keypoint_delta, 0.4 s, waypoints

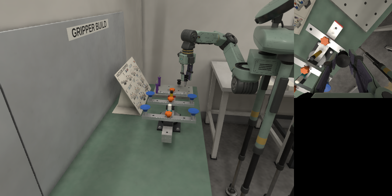R 234 419 1109, 0 100 0, 89 -1 46, 32. Base. Camera 644, -1 45 89, 100 1 0

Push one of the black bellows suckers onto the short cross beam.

R496524487507499503489499494
